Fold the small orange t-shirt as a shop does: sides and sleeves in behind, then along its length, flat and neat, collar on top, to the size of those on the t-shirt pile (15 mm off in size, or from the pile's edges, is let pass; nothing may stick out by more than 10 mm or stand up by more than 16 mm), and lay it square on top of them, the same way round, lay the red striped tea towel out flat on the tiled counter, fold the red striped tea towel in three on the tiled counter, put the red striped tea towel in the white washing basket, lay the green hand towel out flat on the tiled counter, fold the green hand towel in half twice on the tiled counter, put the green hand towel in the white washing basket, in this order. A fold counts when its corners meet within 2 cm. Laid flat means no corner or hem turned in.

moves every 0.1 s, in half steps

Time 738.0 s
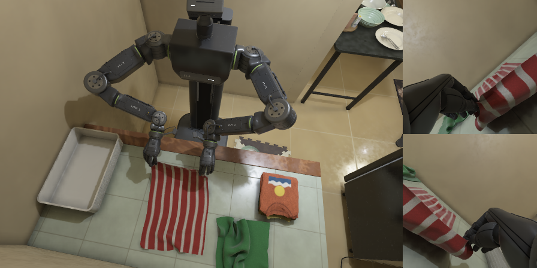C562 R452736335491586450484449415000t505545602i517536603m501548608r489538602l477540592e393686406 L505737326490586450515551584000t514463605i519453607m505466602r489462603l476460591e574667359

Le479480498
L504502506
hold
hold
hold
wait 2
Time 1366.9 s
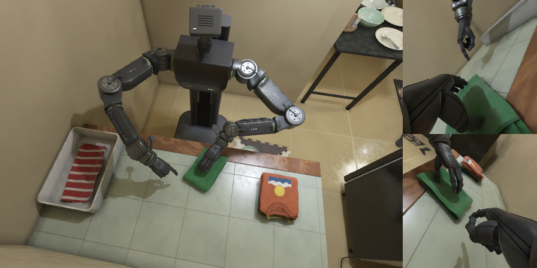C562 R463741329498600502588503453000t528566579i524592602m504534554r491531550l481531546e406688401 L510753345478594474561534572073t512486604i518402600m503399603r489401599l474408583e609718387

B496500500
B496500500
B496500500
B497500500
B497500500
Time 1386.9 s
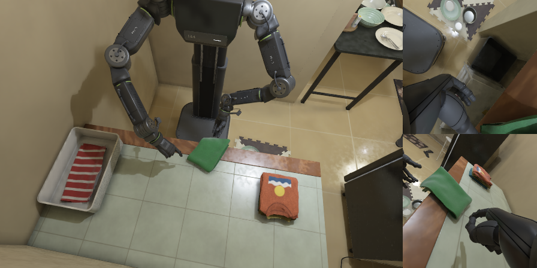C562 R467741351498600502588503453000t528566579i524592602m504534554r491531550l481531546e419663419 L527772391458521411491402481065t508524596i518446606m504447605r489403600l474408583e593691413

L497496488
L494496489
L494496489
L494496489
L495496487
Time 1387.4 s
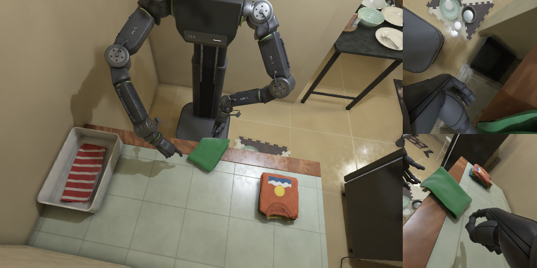C562 R467741351498600502588503453000t528566579i524592602m504534554r491531550l481531546e419663419 L526772388458521411491402481065t508524596i518446606m504447605r489403600l474408583e592690412

L495496487
L495496487
L494496489
L494496489
L496496489
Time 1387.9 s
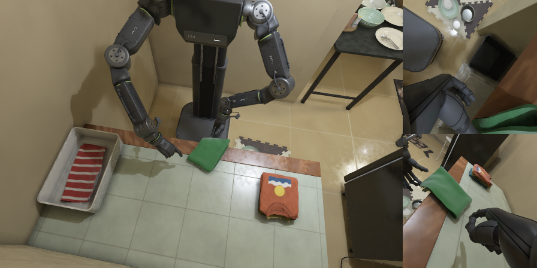C562 R467741351498600502588503453000t528566579i524592602m504534554r491531550l481531546e419663419 L525771386458521411491402481065t508524596i518446606m504447605r489403600l474408583e591689411

L496496489
L496496489
L494496489500502500500
L494494489
L494494489
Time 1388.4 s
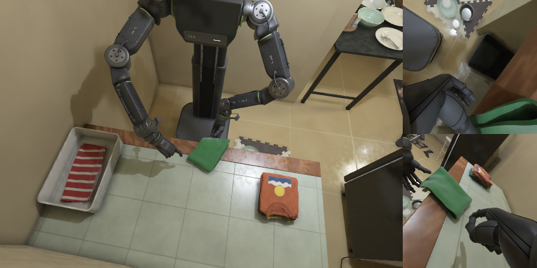C562 R467741351498600502588503453000t528566579i524592602m504534554r491531550l481531546e419663419 L524771383458521412491402481065t508524596i518446606m504447605r489403600l474408583e591688410

L494494489
L494496489
L494496489
L493496491
L493496491
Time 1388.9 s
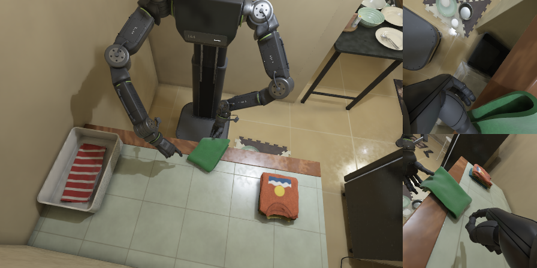C562 R467741351498600502588503453000t528566579i524592602m504534554r491531550l481531546e419663419 L522770380458521412491402481065t508524596i518446606m504447605r489403600l474408583e590688408

L493496491
L491496490
L491494490
L491494490
L492492492
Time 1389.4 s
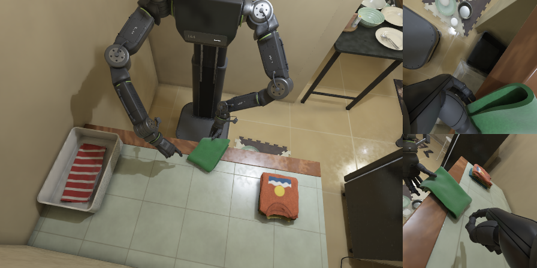C562 R467741351498600502588503453000t528566579i524592602m504534554r491531550l481531546e419663419 L521769377458521412491402481065t508524596i518446606m504447605r489403600l474408583e588687407

L492490492
L493488495
L495488496
L497486497
L496486498
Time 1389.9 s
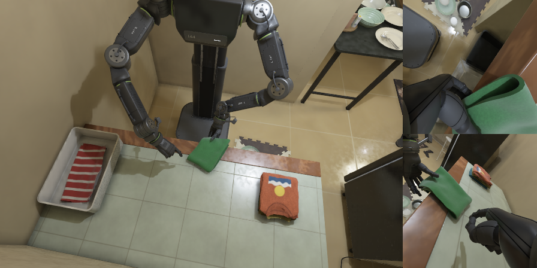C562 R467741351498600502588503453000t528566579i524592602m504534554r491531550l481531546e419663419 L519767376458521412491402481065t508524596i518446606m504447605r489403600l474408583e588686406

L498486499
hold
hold
L499498502
hold
hold
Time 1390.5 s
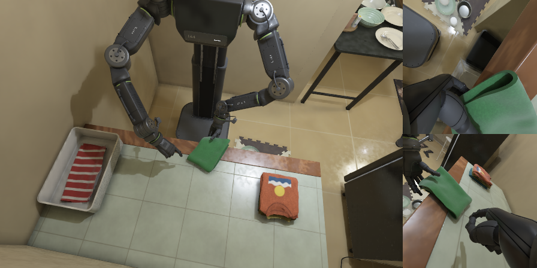C562 R467741351498600502588503453000t528566579i524592602m504534554r491531550l481531546e419663419 L519765376458521412491402481065t508524596i518446606m504447605r489403600l474408583e588685406

L502506505
L503512508
L506516511500498500500
L507516514
L511516520
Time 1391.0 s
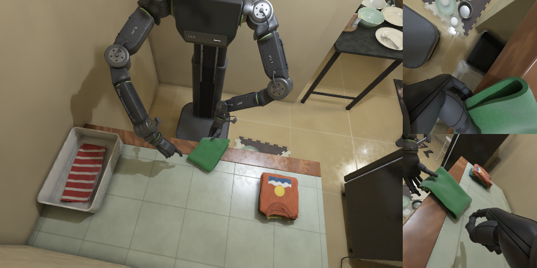C562 R467741351498600502588503453000t528566579i524592602m504534554r491531550l481531546e419663419 L520768377458521412491402481065t508524596i518446606m504447605r489403600l474408583e588687407

L513514525
L515512526
L516508524
L515506520500496500500
L513502514500492500500e501504503
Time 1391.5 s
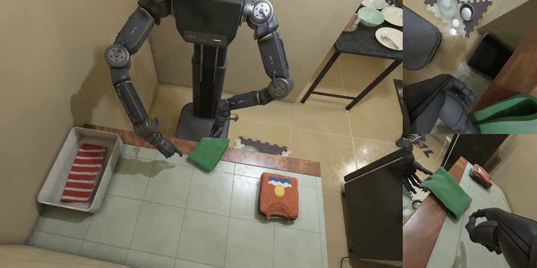C562 R467741351498600502588503453000t528566579i524592602m504534554r491531550l481531546e419663419 L523770382459521411491402481065t508524596i518446606m504447605r489403600l474408583e590689409

L512500507500490500500e498502499
L511498505500488500500
L510496502500488500500
L510494502500488500500
L510494502498490499500
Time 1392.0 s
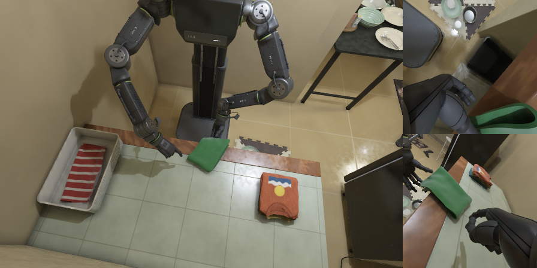C562 R467741351498600502588503453000t528566579i524592602m504534554r491531550l481531546e419663419 L525770382466521408493402480065t508524596i518446606m504447605r489403600l474408583e590689410

L511492500498490499500
L511492500500490500500
L509490499500492500500
L506494501500494500500
hold
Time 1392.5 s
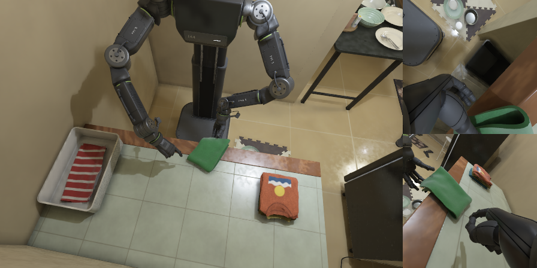C562 R467741351498600502588503453000t528566579i524592602m504534554r491531550l481531546e419663419 L528769382472521406494402480065t508524596i518446606m504447605r489403600l474408583e591689410

hold
L499498502
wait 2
L500498500
L499498497
L499498493
L498498490
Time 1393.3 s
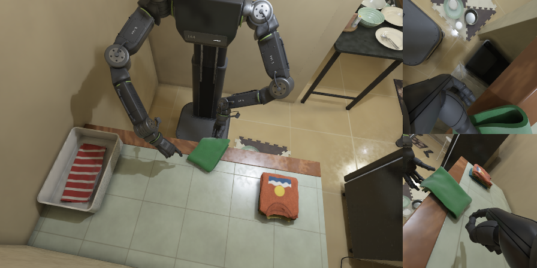C562 R467741351498600502588503453000t528566579i524592602m504534554r491531550l481531546e419663419 L528768381473521406494402480065t508524596i518446606m504447605r489403600l474408583e591689410

L498498488
L498498488
L499498487499500502500
L499498487
L499496487
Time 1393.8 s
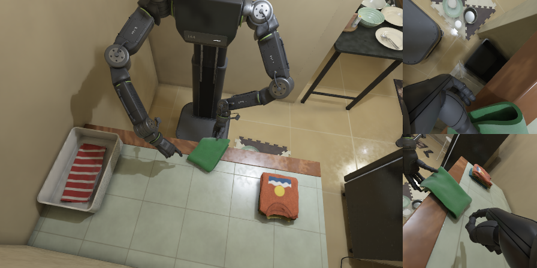C562 R467741351498600502588503453000t528566579i524592602m504534554r491531550l481531546e419663419 L527768378472521406494402480065t508524596i518446606m504447605r489403600l474408583e591688409

L498496488
L497496488
L497494488
L497494488
L498492490
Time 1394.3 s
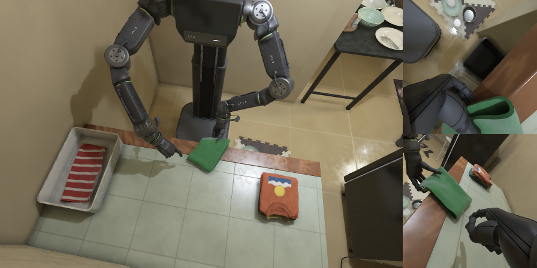C562 R467741351498600502588503453000t528566579i524592602m504534554r491531550l481531546e419663419 L527768375472520406495402480065t508524596i518446606m504447605r489403600l474408583e590687408

L499490493
L499488493
L500486496
L498486499
L499486502
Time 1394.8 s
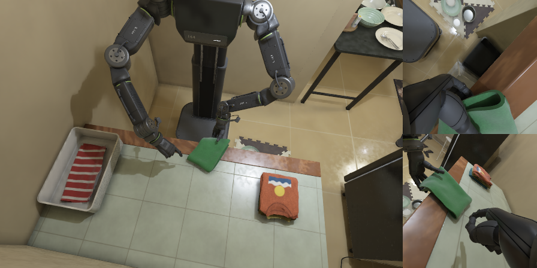C562 R467741351498600502588503453000t528566579i524592602m504534554r491531550l481531546e419663419 L526765373472520406495402480065t508524596i518446606m504447605r489403600l474408583e591686407

L499486502
L499484502
L497484501
L497484501
L497484501
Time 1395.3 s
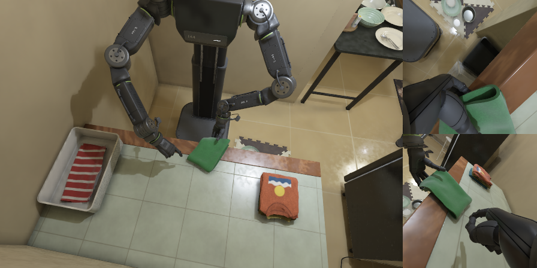C562 R467741351498600502588503453000t528566579i524592602m504534554r491531550l481531546e419663419 L526763373472520406495402480065t508524596i518446606m504447605r489403600l474408583e591685407

L497484501
L499486502
L499488502
hold
hold
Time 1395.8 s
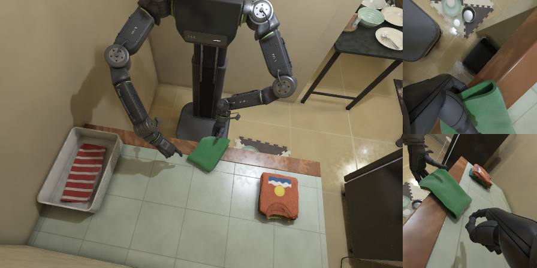C562 R467741351498600502588503453000t528566579i524592602m504534554r491531550l481531546e419663419 L526760373472520406495402480065t508524596i518446606m504447605r489403600l474408583e592683406

hold
hold
L497498503
L494498504
L489498504
L487498505
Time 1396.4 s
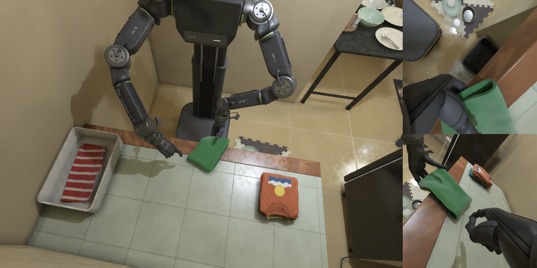C562 R467741351498600502588503453000t528566579i524592602m504534554r491531550l481531546e419663419 L524760374472520406495402480065t508524596i518446606m504447605r489403600l474408583e592684406

L485498504
L485496504501502498500
L485496504
L485496504
L487498505
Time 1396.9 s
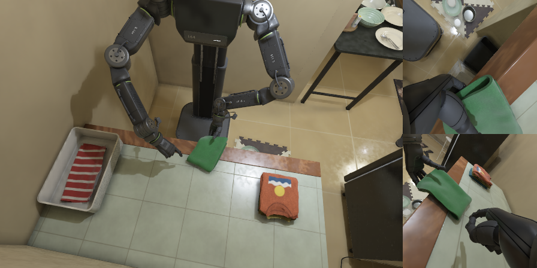C562 R467741351498600502588503453000t528566579i524592602m504534554r491531550l481531546e419663419 L521759374472521406494402480065t508524596i518446606m504447605r489403600l474408583e589684406

L488498503
hold
hold
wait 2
Lt500499501r501509502
Lt500493504r500514504
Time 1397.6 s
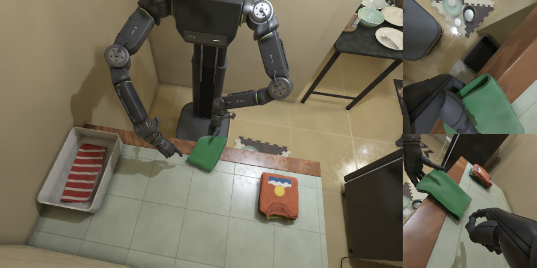C562 R467741351498600502588503453000t528566579i524592602m504534554r491531550l481531546e419663419 L520759374472521406494402480064t508524596i518446606m504447605r489406601l474408583e588685405

Lt501484508r499515504
Lt502485506r500516502
Lt503480506r500516501
Lt504467504r501513500
Lt504467501r501510499
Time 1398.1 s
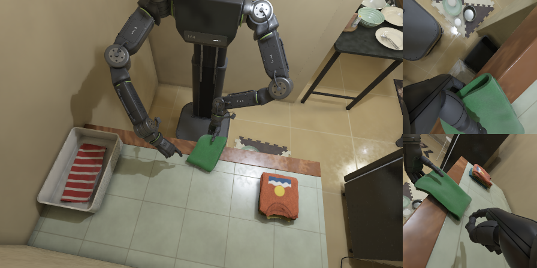C562 R467741351498600502588503453000t528566579i524592602m504534554r491531550l481531546e419663419 L520759374472521406494402480037t511496606i518446606m504447605r489431604l474408583e588685405

Lt504471499r501507498
Lt502484498
Lr500502499
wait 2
Li500505500m500505500
hold
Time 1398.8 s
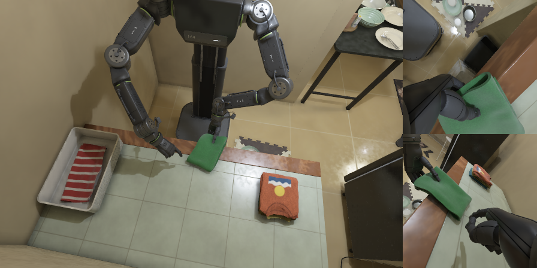C562 R467741351498600502588503453000t528566579i524592602m504534554r491531550l481531546e419663419 L520759374472521406494402480013t513472606i518447606m504447605r490438602l474408583e588685405

hold
hold
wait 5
Lt501491497i499505499m500505499r500505500
hold
hold
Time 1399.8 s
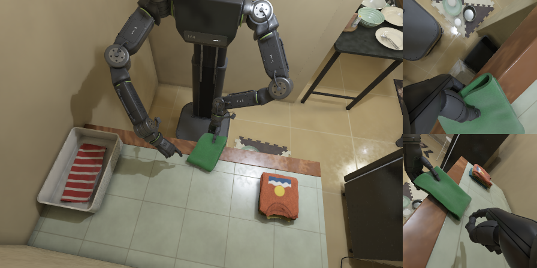C562 R467741351498600502588503453000t528566579i524592602m504534554r491531550l481531546e419663419 L520759374472521406494402480009t514474606i517451606m504452606r490443602l474408583e588685405

Lr500501500
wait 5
L499492502502500501500
L497484501504500500500
L496476498505498498500
L497472497508498497500
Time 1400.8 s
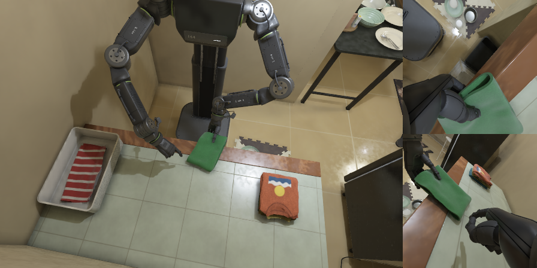C562 R467741351498600502588503453000t528566579i524592602m504534554r491531550l481531546e419663419 L520757374472523407493403478009t514473606i517451606m504452605r490443602l474408583e588683405

L495470496508498497500e499472482
L495468496510500498500
L496466494510500498500
L496466494512500497500t501491498
L497466492512500497500
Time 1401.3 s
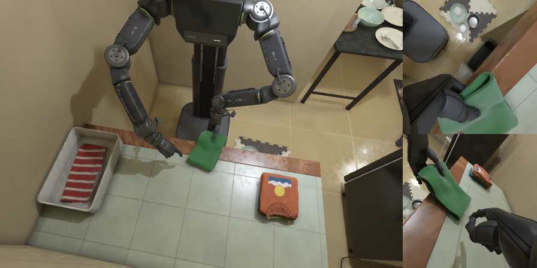C562 R467741351498600502588503453000t528566579i524592602m504534554r491531550l481531546e419663419 L519750373473531409491405470009t514473606i517451606m504452606r490443602l474408583e589678401

L495466491511500496500
L495466491510500498500
L494468493510500498500
L494472493510500498500
L496476494508500497500
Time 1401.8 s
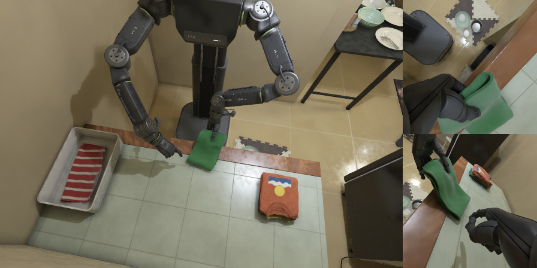C562 R467741351498600502588503453000t528566579i524592602m504534554r491531550l481531546e419663419 L518745371474538411489408463009t514473606i517450606m504452606r490443602l474408583e589672399

L497484497
hold
hold
hold
hold
R492492518500504500500 L499488497503500499500
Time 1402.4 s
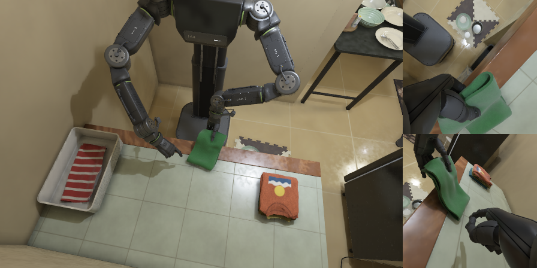C562 R467741351498600502588503453000t528566579i524592602m504534554r491531550l481531546e419663419 L517743370474541412488409461009t514473606i517450606m504452606r490443602l474408583e589670398

R483486534498508499500 L497476492505500498500
R475482548498510499500 L497466488507500499500
R471480553499510497500 L495462487510500498500
R471482557499512497500 L495458487510498498500
R472484560501512498500 L494456484510500498500
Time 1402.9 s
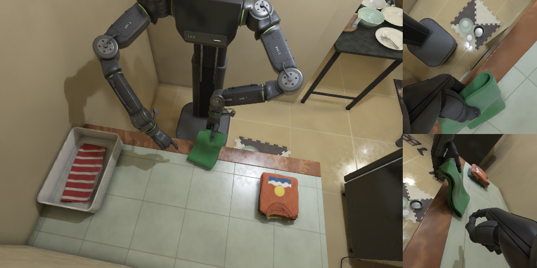C562 R463738360499600500585501447000t528566579i524592602m504534554r491531550l481531546e409657425 L517737368475546415487411456009t514473606i517450606m504452606r490443602l474408583e589665396

R475486563501514498500 L494454482510500498500
R477490569501514498500e461456529 L494452478510500498500
R482494573499514497500e467454527 L494452478510500498500
R486496574498514499500e467464532 L494450478510498498500
R492500579501512498500e461496544 L493448475508498497500
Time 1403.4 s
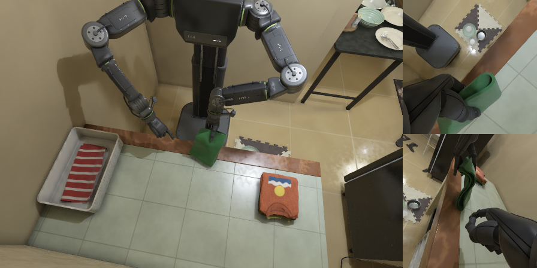C562 R458737373500600499579500438000t528566579i524592602m504534554r491531550l481531546e400648432 L515727363476552418486415450009t514472606i517450606m504452606r490443602l474408583e588658394

R497504584503510499500e456520557 L494446473505498498500
R499512589503510499500e458536563 L495444472505496498500
R501514590500510500500 L496442470
R504520593500512500500 L496444468504496500500
R506524594500512500500 L498448469504496500500e484460491
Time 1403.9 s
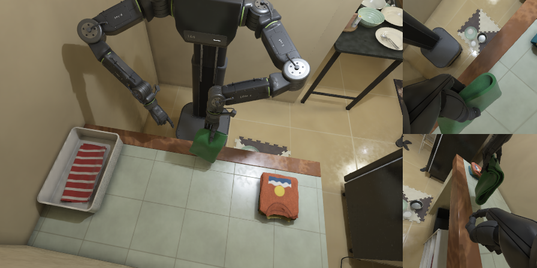C562 R457740393500600500573500432000t528566579i524592602m504534554r491531550l481531546e391654446 L514715356479556420486417446009t514472606i517450606m504451606r490443602l474408583e587651392

R504526591500512500500 L498454469503492499500e482454490
R503528589498512499500e487528545 L499458471501488498500e480456491
R501532585500510500500e484536563 L503464473500482500500e479460493
R499534582500510500500e488538564 L505466474498478499500e479460493
R495540578500508500500e492538564 L507470473498476499500e477464497
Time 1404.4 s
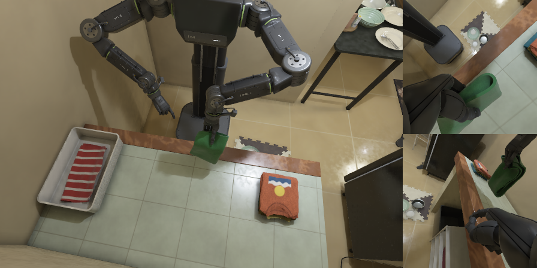C562 R457746411500600500567500426000t528566579i524592602m504534554r491531550l481531546e386663460 L514707350488557419491418444009t514472606i517450606m504451606r490443602l474408583e584642391

R490546574500508500500 L509472473498476499500e478466495
R490556570500506500500 L512474472497476501500e482468497
R487562566500506500500 L514476471497474501500e486474498
R488570564500506500500 L514478471497474501500e486480498
R487576562 L515480474498474499500e479476498
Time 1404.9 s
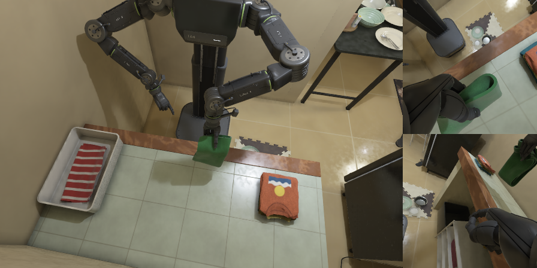C562 R454759425500600500563500423000t528566579i524592602m504534554r491531550l481531546e386670471 L517702343503556417502417444009t513472606i517450606m504451606r490443602l474408583e580636390

R487580560500506500500 L517480475498476499500e481472498
R488580558 L517480477498476499500e483476499
R492580555500506500500 L517480477497476501500e487486499
R493578551499506502500 L516484478497476501500e486492498
R497576549499506502500 L516484478496476498500e487492499
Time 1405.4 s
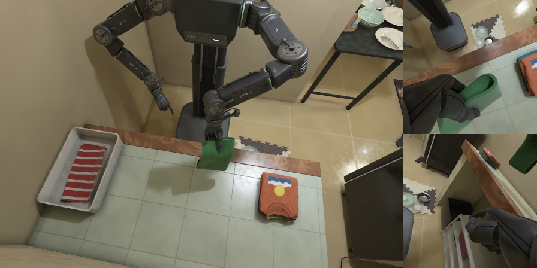C562 R452776436500600500560500420000t528566579i524592602m504534554r491531550l481531546e389679478 L521698338518555418512416447009t513472606i517450606m504451606r490443602l474408583e577632390

R499574548 L517484481496476498500e481486498
R500572546500506500500 L517484481498476499500e483486499
R501570544 L517486481498478499500e482482501
R500570541500506500500 L517488481498478499500
R501570538 L516488483498480499500
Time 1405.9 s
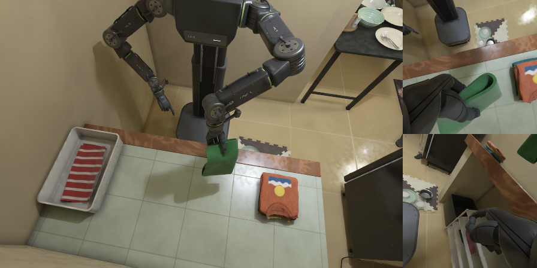C562 R452792445500600500557500418000t528566579i524592602m504534554r491531550l481531546e396689486 L524696333532553421519415450009t513472606i517450606m504451606r490443602l474408583e573629390

R500568535499506502500 L518488484497480501500
R503566534 L518490484497480501500
R502564531499504502500 L517490486498480499500
R502562531500504500500e550540535 L516492487498482499500e483492499
R503558529500504500500e553538534 L515492489498482499500e483486499
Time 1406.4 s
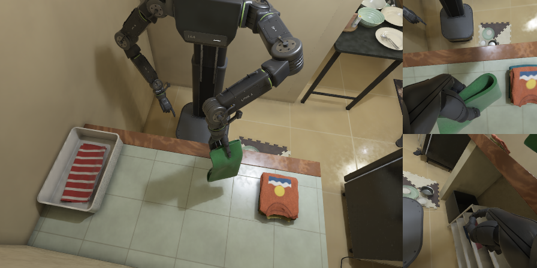C562 R452805451500600500555500417000t528566579i524592602m504534554r491531550l481531546e405699495 L528694330542553426525415454009t513472606i517450606m504451606r490443602l474408583e571628389

R503556528499504502500e555538530 L515492489498484499500e484486502
R504554526499504502500 L515494489498484499500e487492501
R504550521499504502500 L515494491498486499500
R503534514
L505498498
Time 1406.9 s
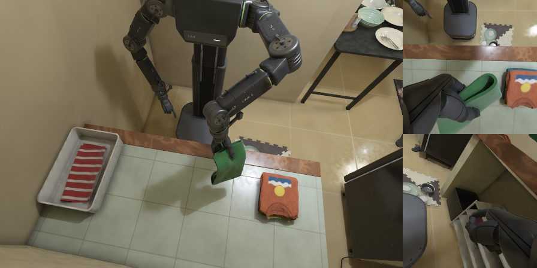C562 R453816456500600500553500415000t528566579i524592602m504534554r491531550l481531546e414706497 L531693328550552430530414458009t513472606i517450606m504451606r490443602l474408583e569626390

hold
hold
hold
hold
hold
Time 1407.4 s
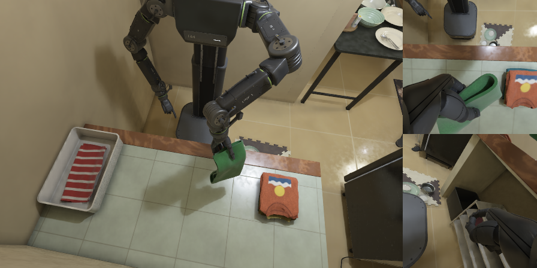C562 R453816456500600500553500415000t528566579i524592602m504534554r491531550l481531546e414706496 L531693328550551430530414458009t513472606i517450606m504451606r490443602l474408583e569626389

R502500501 L504498502
L504498502
R503500499 L504498502
hold
R502498501
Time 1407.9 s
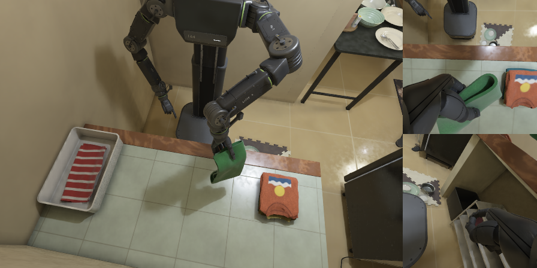C562 R453816456500600500553500415000t528566579i524592602m504534554r491531550l481531546e415706496 L531693328550551430530414458009t513472606i517450606m504451606r490443602l474408583e569626390

hold
hold
hold
hold
B501500497
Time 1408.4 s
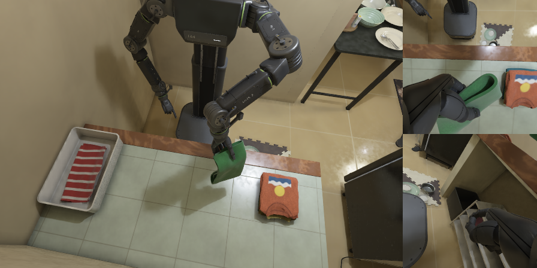C562 R453816456500600500553500415000t528566579i524592602m504534554r491531550l481531546e414706496 L531693328550551430530414458009t513472606i517450606m504451606r490443602l474408583e569626390

B505499489
B511497478
B517495467
B522494456
B526493446
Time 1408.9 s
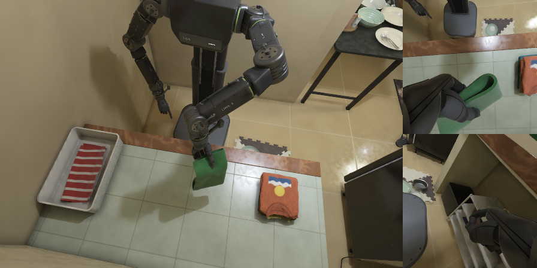C562 R445816455500600500542500409000t528566579i524592602m504534554r491531550l481531546e412706499 L508693319541552425525414455009t513472606i517450606m504451606r490443602l474408583e555627378

B530491438
B533490431
B535489426
B536488424
B537488423
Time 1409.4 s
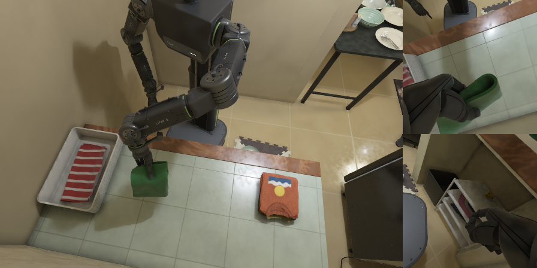C562 R430816457500600500519500402000t528566579i524592602m504534554r491531550l481531546e408706509 L458693310522552417513414450009t513472606i517450606m504451606r490443602l474408583e515626354

B537488423
B536489425
B533489429
B530490436
B527492444
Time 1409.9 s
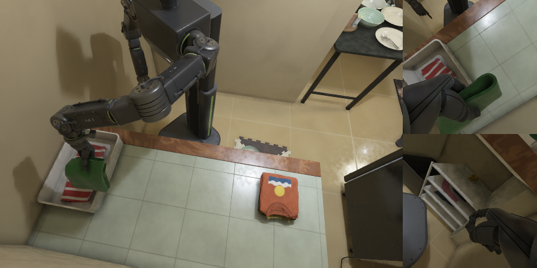C562 R412816465500600500490500401000t528566579i524592602m504534554r491531550l481531546e407706520 L396693316497551414498414449009t514472606i517450606m504451606r490443602l474408583e468626342

B523494452
B518495462
B513497474
B507498486
hold
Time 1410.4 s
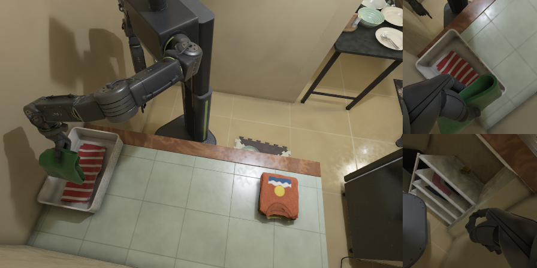C562 R406816469500600500479500402000t528566579i524592602m504534554r491531550l481531546e407706525 L374693323488551415492414449009t514472606i517450606m504451606r490443602l474408583e445626341

hold
hold
hold
hold
hold
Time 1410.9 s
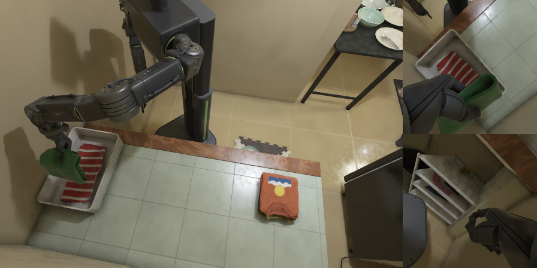C562 R407816469500600500479500402000t528566579i524592602m504534554r491531550l481531546e407706525 L375693322488552415492414449009t514472606i517450606m504451606r490443602l474408583e445626341

hold
hold
hold
hold
hold
